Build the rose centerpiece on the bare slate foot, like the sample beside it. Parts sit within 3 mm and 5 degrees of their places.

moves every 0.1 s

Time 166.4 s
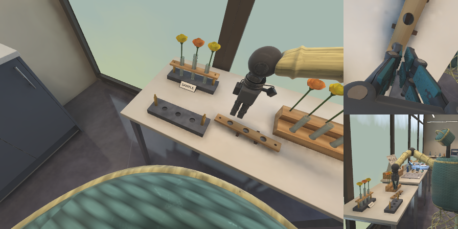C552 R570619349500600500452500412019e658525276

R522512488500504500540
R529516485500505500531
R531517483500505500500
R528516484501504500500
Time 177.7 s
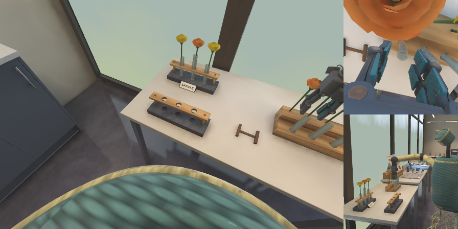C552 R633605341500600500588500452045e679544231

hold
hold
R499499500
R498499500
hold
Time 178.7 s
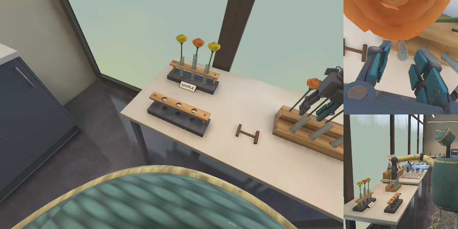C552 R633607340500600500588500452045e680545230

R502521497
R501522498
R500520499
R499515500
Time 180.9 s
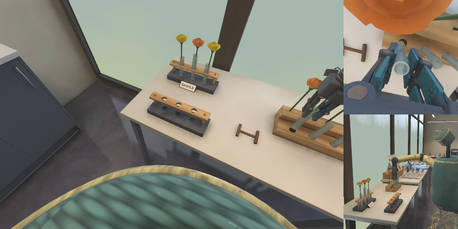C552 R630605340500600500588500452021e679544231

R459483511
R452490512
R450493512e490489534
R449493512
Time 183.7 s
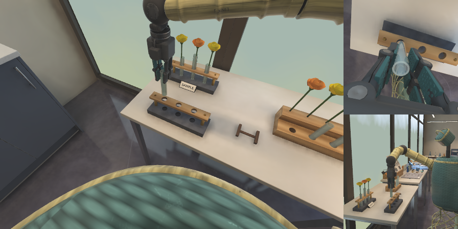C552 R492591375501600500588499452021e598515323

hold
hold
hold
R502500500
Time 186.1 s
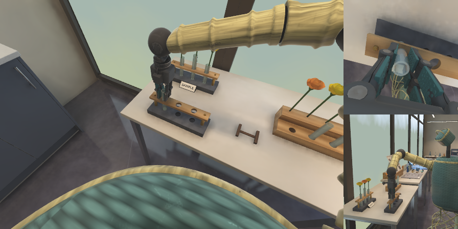C552 R492616374500600500588500452021e599527328

R500515500
R500512500
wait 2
R501507500
R501504500
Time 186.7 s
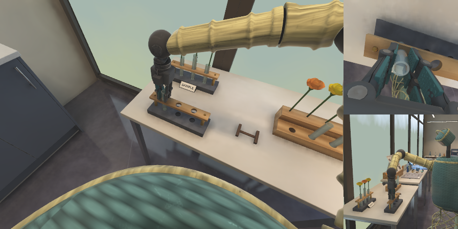C552 R492617374500600501588501452021e599528329

R501502500
R501501500499500500523
hold
hold
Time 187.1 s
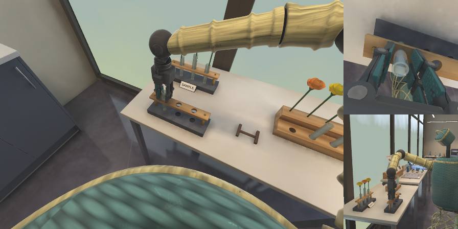C552 R493617374499600500588500452043e599528328

hold
hold
hold
R499493500
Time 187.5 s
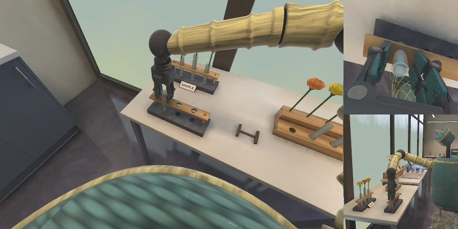C552 R493617374499600499588500452044e599528328

R499485500
R500476499
R503470499
R513473496
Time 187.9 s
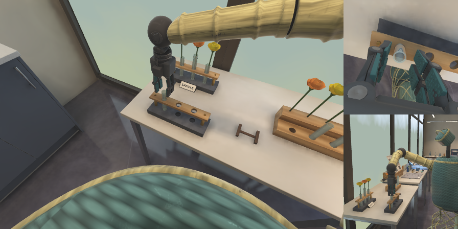C552 R494606373499600500588500452044e600523326

R526481493
R539489489
R547495486
R549498485
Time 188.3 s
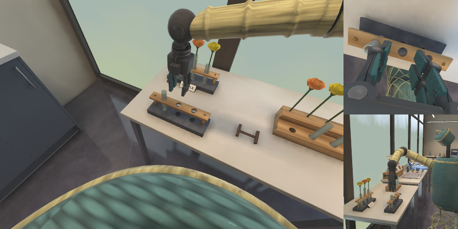C552 R511601368499600500588501452044e614520317

R550498485500500499500
R549498485
R550498485
R550498486
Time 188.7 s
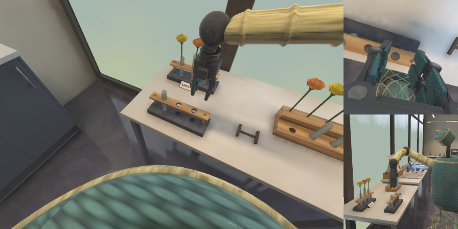C552 R533601361500600500588501452044e633521304

R549498486
R549498485
R549498485
R549499486
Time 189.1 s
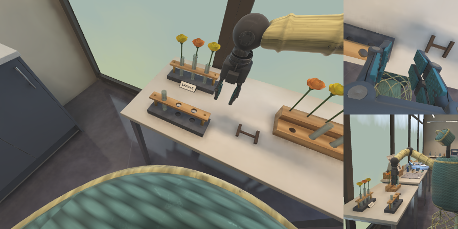C552 R555600355499600500588501452044e649523287

R549499486e531511461
R549498486e530512460
R549498486
R549498485
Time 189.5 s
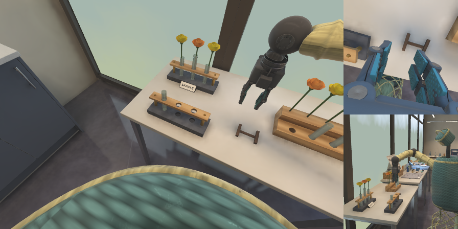C552 R577599348499600500588501452044e663528269

R549498485
R549497486
R549498486
R549498486e517515459
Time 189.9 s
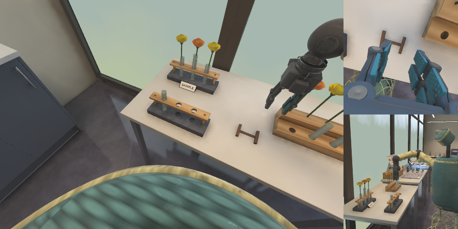C552 R600599342499600500588501452044e672532249

R549498486
R549498486
R549498485
R549498486
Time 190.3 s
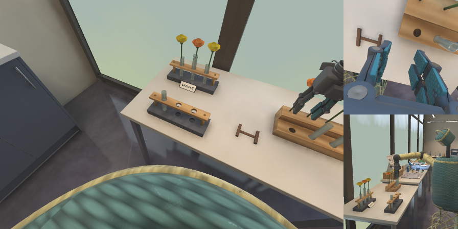C552 R622598335499600500588501452044e678539232

R550498486
R549498486500500499500
R548498486e504514470
R548497486e503514472
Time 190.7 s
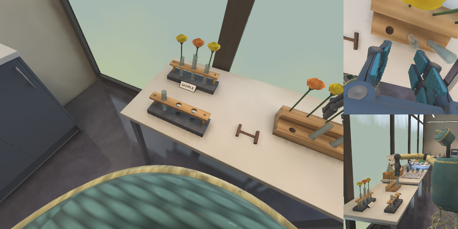C552 R644597329499600500588501452044e680545216

R549497486e502513474
R546498487
R541498488
R530498492
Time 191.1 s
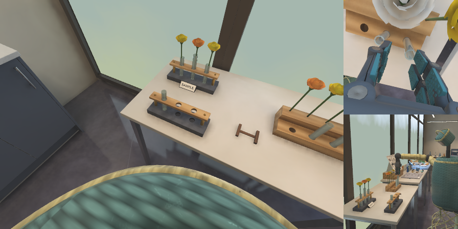C552 R663596323499600500588501452044e681550205

R519498495
R508499498
hold
hold
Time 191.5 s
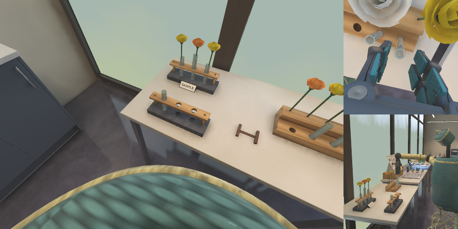C552 R667596322500600500588500452044e681550203

hold
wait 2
R498499500
R497499500
hold
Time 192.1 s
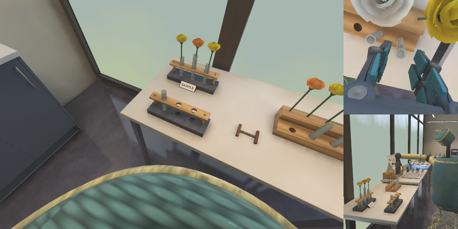C552 R666596322500600500588500452044e681550203

hold
hold
R500504500
R499510500
R499516500
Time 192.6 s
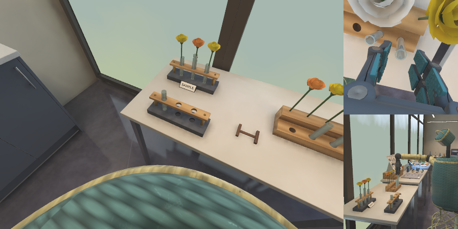C552 R666598322500600500588500452044e681551203

R499520500
R500521500
R500520500
R499516500
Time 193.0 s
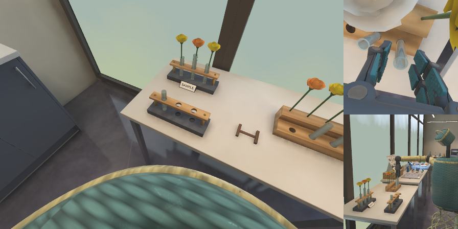C552 R666607322500600500588500452044e681553203

R499511500
R499506500
hold
hold
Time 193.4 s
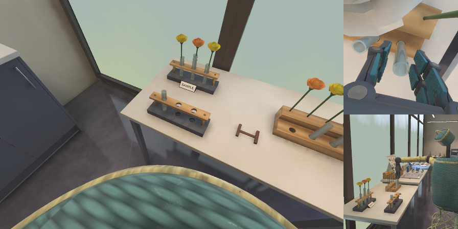C552 R666611322500600500588500452044e681554203

R499499500500500500460
R499499500500500500460
R500499500500500500460
R500500500500500500474
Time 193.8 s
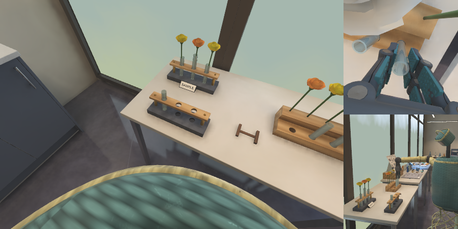C552 R666611322500600500588500452021e681554203

hold
hold
R499492500
R499483500
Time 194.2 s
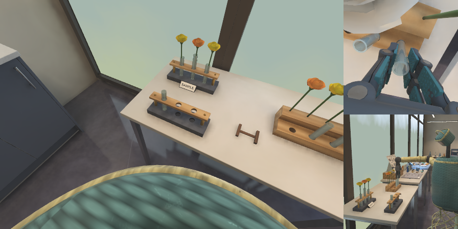C552 R666609321500600500588500452021e681554203

R499470500
R497460498
R493460491e499496495
R486466485
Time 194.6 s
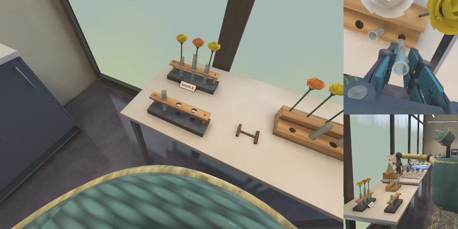C552 R664593319500600500588500452021e681551202

R474476487
R461483495
R452490505
R449495512
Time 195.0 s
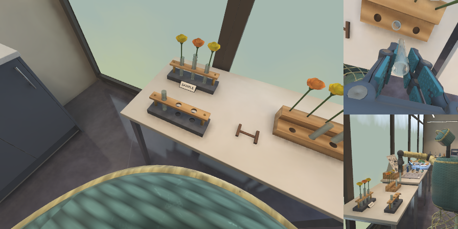C552 R647586318500600500588500452021e681547203

R449497516
R450498517
R449499517
R449499517e495485537
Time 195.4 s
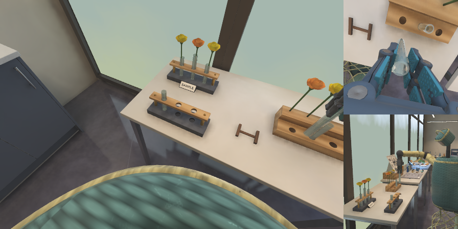C552 R625586325501600500588499452021e679539217

R449498517
R449499518
R449499518
R449499517
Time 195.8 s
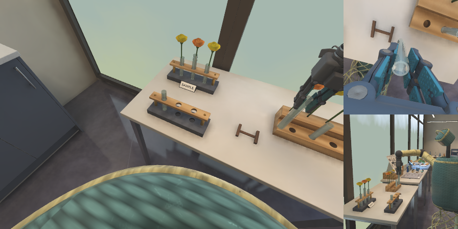C552 R603585333500600500588500452021e675531235

R450498517
R450498518e483485544
R449499518
R449500518
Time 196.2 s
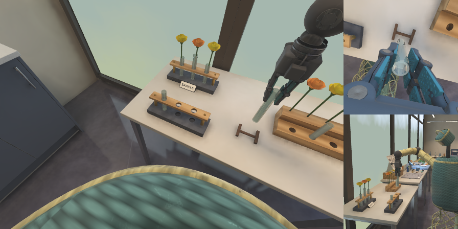C552 R581584341500600500588499452021e667523254

R450498517
R449498517
R449498518
R450499518
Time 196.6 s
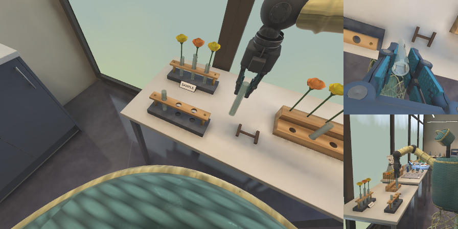C552 R559583348500600500588499452021e655515273

R450498517e469492541
R450498517e467492540
R450499518e464491538
R450499518
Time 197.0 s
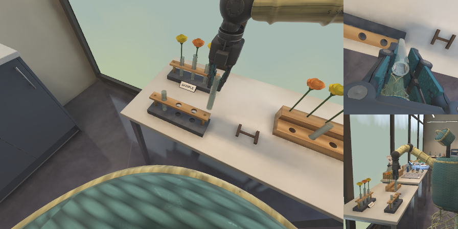C552 R537583356500600500588499452021e640511291

R450498517
R451498517
R453499516
R458499514
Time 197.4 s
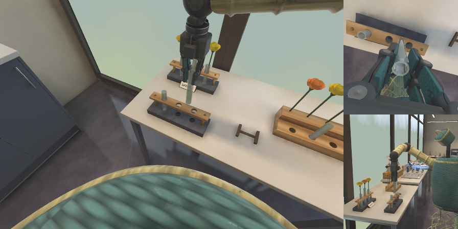C552 R516582363500600500588500452021e622508305

R469499511
R481499507
R492499503
hold
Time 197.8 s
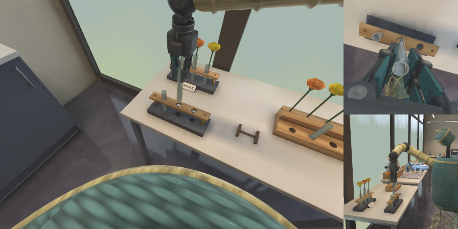C552 R509582366500600500588500452021e614508310

hold
hold
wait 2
R501500500
hold
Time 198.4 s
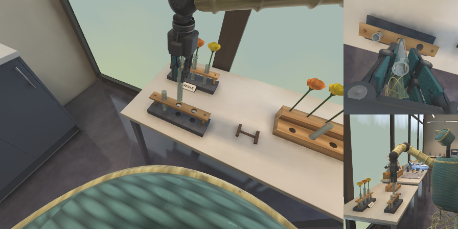C552 R509582366500600500588500452021e614508310

hold
hold
R499505498
R498511497
R498514498500500501500
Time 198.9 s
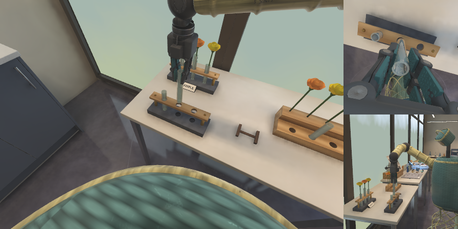C552 R509585365500600500588500452021e614509311

R499514499
R500514499
R500513499
R500515499
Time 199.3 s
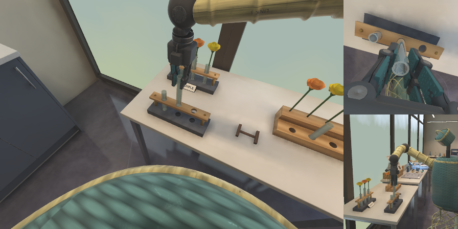C552 R509590365499600501588501452021e615511312

R500522500
R500525500
R500525500
R500524500
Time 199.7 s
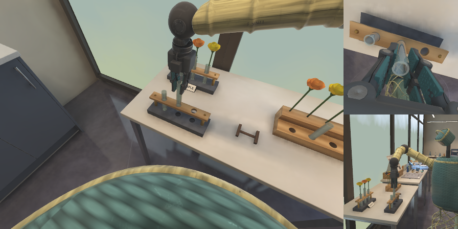C552 R509597365499600501588501452021e615514314

R500524500
R500522500
R500519500
R500517500
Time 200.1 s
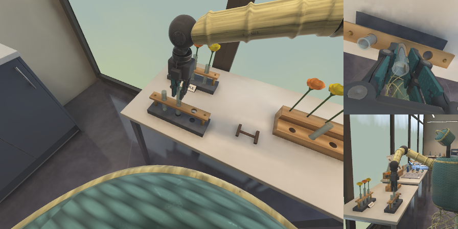C552 R509604365499600500588501452021e615518316

R500517500
R500517500
R500515500
R500511500
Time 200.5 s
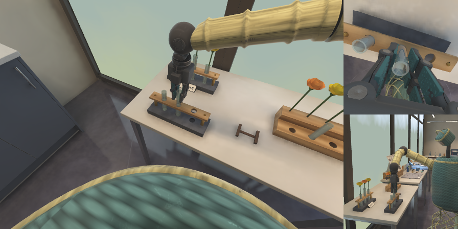C552 R509608365499600501588501452021e615519317

hold
hold
R500507500
R500504500
R500502500
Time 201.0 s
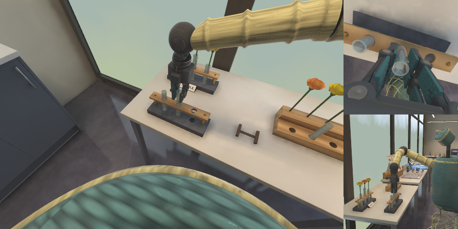C552 R509608365499600501588501452021e615519317

R500501500499500500523
hold
hold
hold
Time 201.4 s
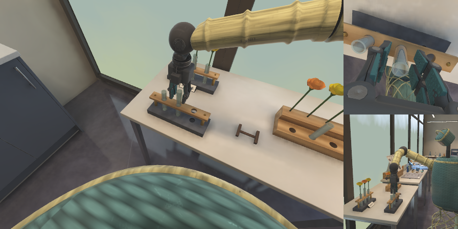C552 R509608365499600500588501452045e615520317

hold
hold
R500493500
R500485500
R500476500
